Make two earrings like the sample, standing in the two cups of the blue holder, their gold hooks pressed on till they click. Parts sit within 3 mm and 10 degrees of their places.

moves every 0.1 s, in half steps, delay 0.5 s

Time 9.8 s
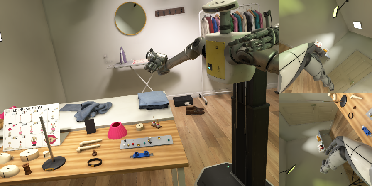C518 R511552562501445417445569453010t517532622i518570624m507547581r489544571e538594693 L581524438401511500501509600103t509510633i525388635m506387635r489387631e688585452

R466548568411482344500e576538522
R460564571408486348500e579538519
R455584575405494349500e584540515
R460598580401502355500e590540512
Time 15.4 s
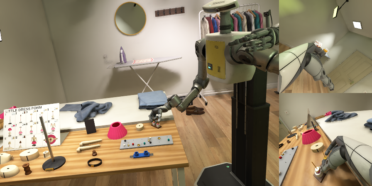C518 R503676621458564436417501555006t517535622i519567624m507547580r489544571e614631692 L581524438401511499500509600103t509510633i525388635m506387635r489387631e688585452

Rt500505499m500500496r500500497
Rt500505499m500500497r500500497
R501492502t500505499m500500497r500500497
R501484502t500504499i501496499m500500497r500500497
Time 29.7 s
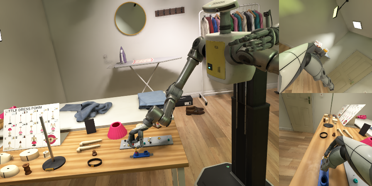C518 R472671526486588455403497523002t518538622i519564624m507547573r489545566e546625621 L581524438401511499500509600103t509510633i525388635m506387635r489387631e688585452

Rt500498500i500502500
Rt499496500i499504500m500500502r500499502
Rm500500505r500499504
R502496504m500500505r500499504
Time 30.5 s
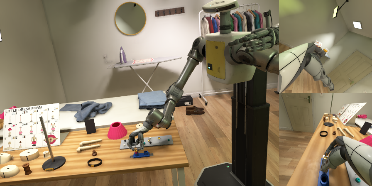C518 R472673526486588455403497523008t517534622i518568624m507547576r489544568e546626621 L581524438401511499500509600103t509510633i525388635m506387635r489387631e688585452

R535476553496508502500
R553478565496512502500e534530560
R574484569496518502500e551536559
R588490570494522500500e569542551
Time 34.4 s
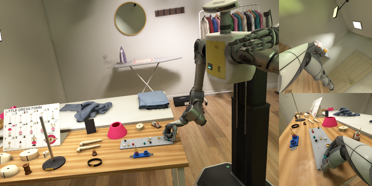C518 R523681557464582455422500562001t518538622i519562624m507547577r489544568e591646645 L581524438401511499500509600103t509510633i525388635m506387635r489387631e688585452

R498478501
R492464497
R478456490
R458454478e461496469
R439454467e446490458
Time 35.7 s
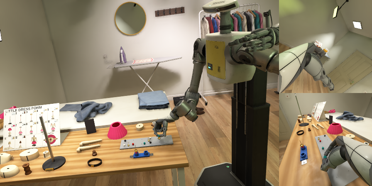C518 R503666547464582455422500562001t518538622i519563624m507547574r489545567e574641630 L581524437401511499500509600103t509510633i525388635m506387635r489387631e688585452

R452494474e449466476
R466496482e458472487
R478498490
R488498496
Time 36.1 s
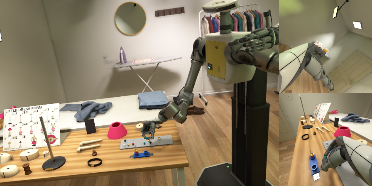C518 R485663536465582455422500562001t518538622i519563624m507547574r489545567e561635619 L581524438401511499500509600103t509510633i525388635m506387635r489387631e688585452

R495498498
hold
hold
hold
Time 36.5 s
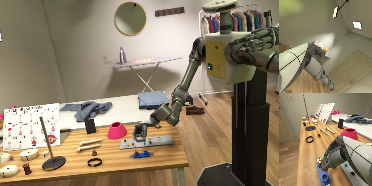C518 R475662531464582455422500562001t518538622i519563624m507547574r489545567e553629615 L581524438401511499500509600103t509510633i525388635m506387635r489387631e688585452

hold
hold
hold
R495500493e489490494
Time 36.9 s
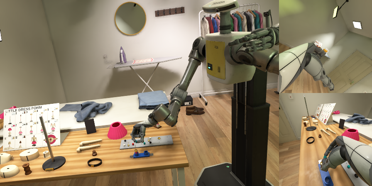C518 R474662530464582455422500562001t518538622i519563624m507547574r489545567e553628614 L581524438401511499500509600103t509510633i525388635m506387635r489387631e688585452

R490502487498500501500e480482489
R490502487e480482489
R492502492e484486494
R497502497
R501502502
R503506503
R501508502
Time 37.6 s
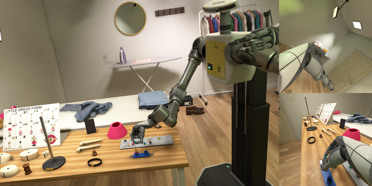C518 R472663527464582455422500563001t518538622i519563624m507547574r489545567e550626613 L581524437401511499500509600103t509510633i525388635m506387635r489387631e688585452

R501512502
R501516502
R503522503
R503524501
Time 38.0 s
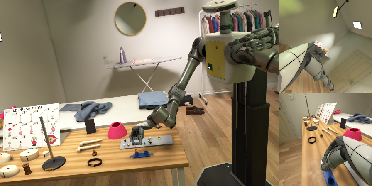C518 R472664527464582455422500562001t518538622i519563624m507547574r489545567e549625613 L581524438401511499500509600103t509510633i525388635m506387635r489387631e688585452

R501522502
R501514502t499502499
R503508501t500501500i500499500
R503504501t500499500i500501500
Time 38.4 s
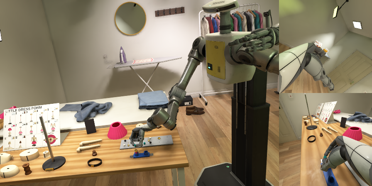C518 R472668527464582455422500562001t518538622i519563624m507547574r489545567e550626612 L581524438401511499500509600103t509510633i525388635m506387635r489387631e688585452

hold
Rt500499500i500501500
Rt500499500i500501500
Rt499497500i499503500
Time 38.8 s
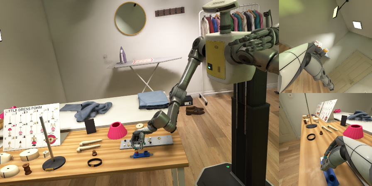C518 R472672527464582455422500562001t518538622i519563624m507547574r489545567e551626611 L581524438401511499500509600103t509510633i525388635m506387635r489387631e688585452

Ri499504500m500500501r500500501
Rm500500502r500499503
R502496504m500500502r500499503
R502494506m500500502r500499503
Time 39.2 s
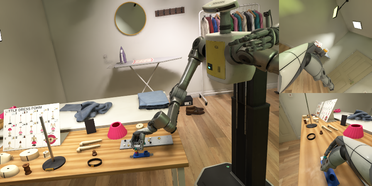C518 R472672527464582455422500562003t517536622i519564624m507547574r489545567e551626611 L581524438401511499500509600103t509510633i525388635m506387635r489387631e688585452

R506490508m500500502
R514482518m500500502
R525476533m500500502e503514538
R538476554m500500502
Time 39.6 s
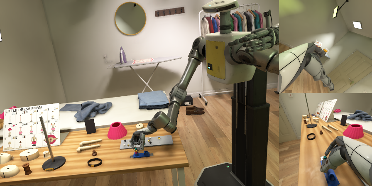C518 R472672527464582455422500562008t517534622i518568624m507547576r489544569e551626611 L581524438401511499500509600103t509510633i525388635m506387635r489387631e688585452

R546478570
R551488587
R553496597e536530596
R554506603e538524601
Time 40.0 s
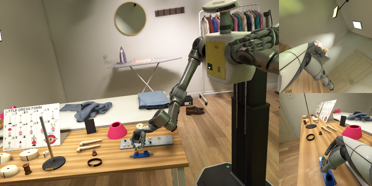C518 R474669530464582455422500562008t517534622i518568624m507547578r489543571e552628616 L581524437401511500501509600103t509510633i525388635m506387635r489387631e688585452

R551514602e542518600
R544520594
R536522582502500499500
R529522564
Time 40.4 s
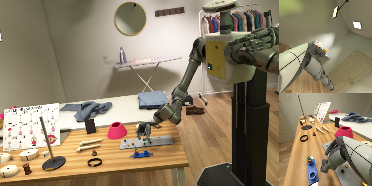C518 R484666547464581455422500562008t517534622i518568624m507546580r489543571e558635634 L581524438401511500501509600103t509510633i525388635m506387635r489387631e688585452

R519520546
R511516532
R508512518e504498520
R504506509
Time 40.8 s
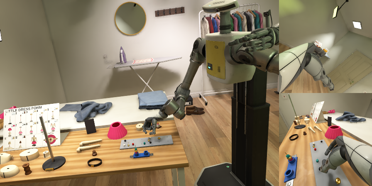C518 R493669566464582455422500562008t517534622i518568624m507546580r489543571e567638652 L581524438401511500501509600103t509510633i525388635m506387635r489387631e688585452

R502502506
hold
hold
hold
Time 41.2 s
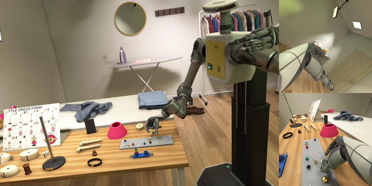C518 R496673573464582455422500562008t517534622i518568624m507546580r489543571e571638659 L581524438401511499501509600103t509510633i525388635m506387635r489387631e688585452

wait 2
R494516490
R487532479
R489534479
R494526490t500501500i500497499
R499516498t501504500i501494499
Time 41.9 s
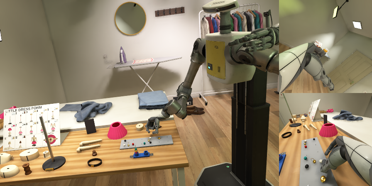C518 R496674573464582455422500562008t517534622i518568624m507546580r489543571e570638660 L581524438401511499500509600103t509510633i525388635m506387635r489387631e688585452

R501508502
Rt501505500i501495500
Rt501504500i500498500
R501498502t500501500i500498499
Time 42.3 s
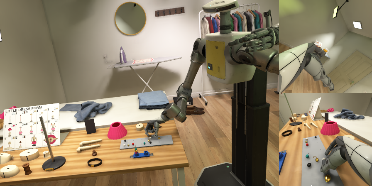C518 R494679570464582455422500562008t517534622i518568624m507546580r489543571e570639655 L581524437401511499500509600103t509510633i525388635m506387635r489387631e688585452

Rt500501499m500501498r500500498
Rm500500497r500500497
Rt500503499i500497499m500500497
Rm500500497r500501498
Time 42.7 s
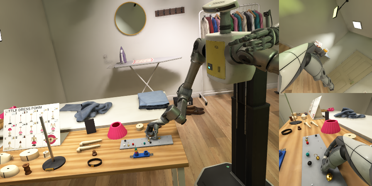C518 R494681569464582455422500562001t518538622i519563624m507546580r489543571e570639655 L581524438401511499500509600103t509510633i525388635m506387635r489387631e688585452

R501492502
R501484502
R499470498e487494501
R495458489
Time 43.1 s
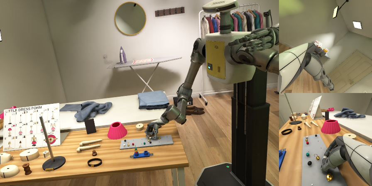C518 R494681569464582455422500562001t518538622i519563624m507547577r489543568e570639655 L581524438401511499500509600103t509510633i525388635m506387635r489387631e688585452

R488448470
R477446451
R470448432e454488432
R462454418
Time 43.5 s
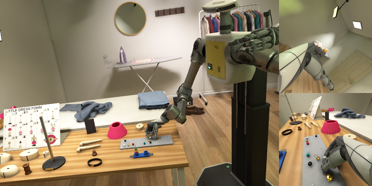C518 R494679569464582455422500562001t518538622i519563624m507547575r489544567e569639655 L581524438401511499500509600103t509510633i525388635m506387635r489387631e688585452

R457464412
R456472410
R459480417e460470415
R463486427e465468426
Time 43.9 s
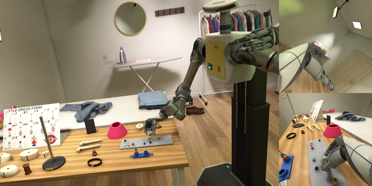C518 R490669562464582455422500562001t518538622i519563624m507547575r489544567e563637646 L581524438401511499500509600103t509510633i525388635m506387635r489387631e688585452

R470494443e475472439
R478496457
R485498474
R489500485
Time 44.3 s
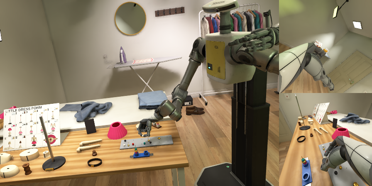C518 R481663543465582455422500562001t518538622i519563624m507547575r489544567e554632627 L581524437401511499500509600103t509510633i525388635m506387635r489387631e688585452

R495500493
R497500499
hold
hold
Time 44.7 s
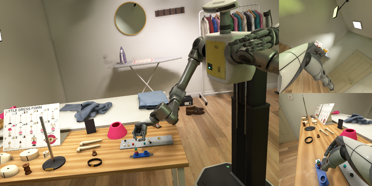C518 R475662532464582456422500562001t518538622i519563624m507547575r489544567e550627617 L581524437401511499500509600103t509510633i525388635m506387635r489387631e688585452

hold
hold
hold
R495500493499500498500
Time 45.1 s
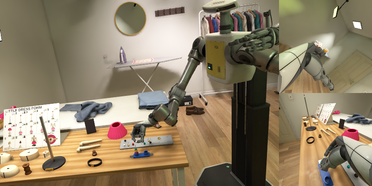C518 R474662530464582455422500562001t518538622i519563624m507547575r489544567e550627616 L581524438401511499500509600103t509510633i525388635m506387635r489387631e688585452

R490502487498500496500
R490500487500500496500
R494500492
R497502497499500498500
R501506502
R502506504
R501508502
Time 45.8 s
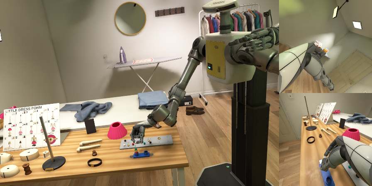C518 R472663528466582455422502562001t518538622i519563624m507547575r489544567e549625613 L581524438401511499500509600103t509510633i525388635m506387635r489387631e688585452

R501510502
R503514501
R503516501
R503514501t500502500r500500499
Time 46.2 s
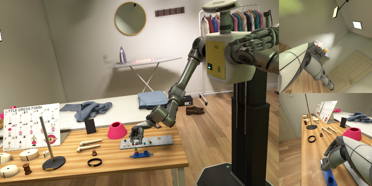C518 R472664527467583455422503562001t518538622i519563624m507547575r489544567e549625612 L581524438401511499500509600103t509510633i525388635m506387635r489387631e688585452

R501508502t500501500i500499500r500500499
R502504504t500499500i500501500r500500501
Rr500500501
Rt500499500i500501500
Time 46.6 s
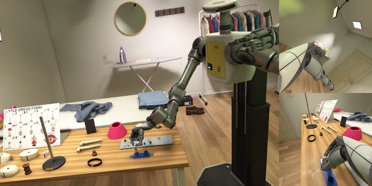C518 R472667527467583455422502562001t518538622i519563624m507547575r489544567e550625611 L581524438401511499500509600103t509510633i525388635m506387635r489387631e688585452

Rt500499500i500501500
Rt500497500i500503500
Rm500500501
Ri500503500m500500502r500499502
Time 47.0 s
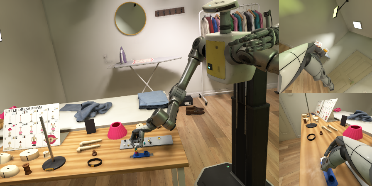C518 R472669527467583455422502562002t517537622i519564624m507547575r489544567e550626611 L581524438401511499500509600103t509510633i525388635m506387635r489387631e688585452

Ri499501500m500500504r500499503
R503494503
R505490507r500500502
R511484517m500500502
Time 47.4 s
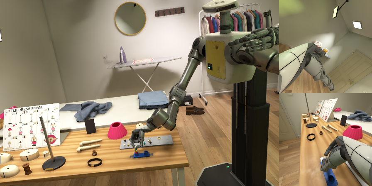C518 R472669527467583455422502562006t517535622i519566624m507547575r489544567e550626611 L581524438401511499500509600103t509510633i525388635m506387635r489387631e688585452

R520480528t500502500i500498500e500512532
R531482548t500503499i500497499m499500500r500500499e508520551
R540488564501500502500t500502500i500498500m499500500r500500501e518526564
R545494577i500499500r500500501
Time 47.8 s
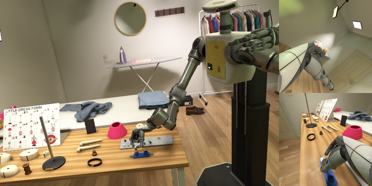C518 R472668527467583455422503562008t517534622i518568624m507547579r489543570e550626612 L581524437401511499500509600103t509510633i525388635m506387635r489387631e688585452

R546502585503500501500
R548512588503500501500
R544518586502500504500e537522584
R539522579e532516578
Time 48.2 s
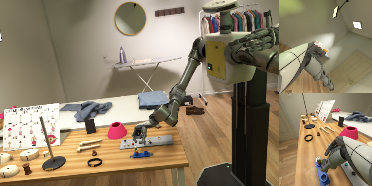C518 R478665536466583455422502562004t517536622i518566624m506547580r489543571e552630622 L581524438401511500501509600103t509510633i525388635m506387635r489387631e688585452

R536524570503500501500
R528522556
R521518539
R513512525
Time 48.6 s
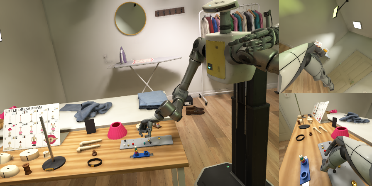C518 R487666553465583456422500562004t517536622i518566624m506547580r489543572e560636639 L581524438401511500501509600103t509510633i525388635m506387635r489387631e688585452

R506510515
R503506507
R502502506
hold
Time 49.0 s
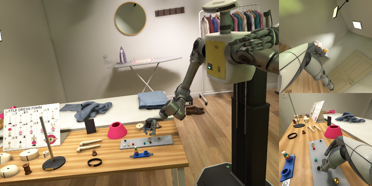C518 R493671565465583457422499562004t517536622i518566624m506547580r489543572e566638650 L581524438401511499501509600103t509510633i525388635m506387635r489387631e688585452

hold
hold
hold
hold
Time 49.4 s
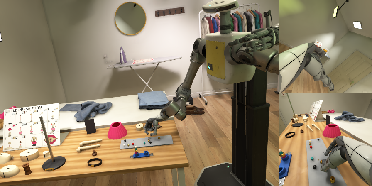C518 R493673567465583457422499562004t517536622i518566624m506547580r489543572e567638652 L581524438401511499500509600103t509510633i525388635m506387635r489387631e688585452

R494516490
R487534479e489498479
R488536481
R494526490t500502500i500498500
R498514496t501505500i501495500
Rt501505500i501495500
R502500504t501505500i501494500
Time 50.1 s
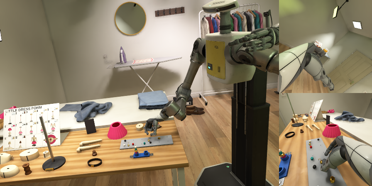C518 R493675565465583457422499562004t517536622i518566624m506547580r489543572e566638650 L581524438401511499500509600103t509510633i525388635m506387635r489387631e688585452

Rt501505500i500494500
R501500502t500501499i500498499
Rt500505498i500496497m500500499r500500498
Rt501506497i501495496m501500496r500500497
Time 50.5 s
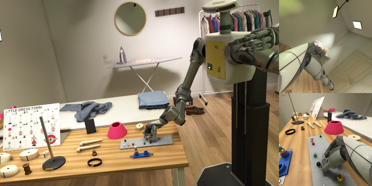C518 R491680563465583457422499562000t518539622i519563624m506547580r489543572e566638648 L581524438401511499500509600103t509510633i525388635m506387635r489387631e688585452

Rt501506498r500500497
R503498501m500500497r500500497
R503492501m500500497r500500497
R501484502m500500497r500500497
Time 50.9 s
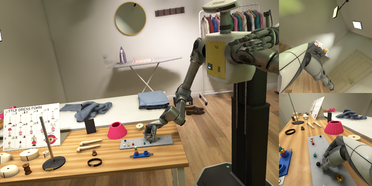C518 R491680563465583457422499562000t518541623i519561625m506547580r489543572e566638648 L581524438401511499500509600103t509510633i525388635m506387635r489387631e688585452

R497468497t500503499i500497499m500500497r500500497
R493454488t500501500i500499501m500501497r500501497
R484444466i500500501m500501499r500501499e470490469
R473444446i500499500m500501501e459484448
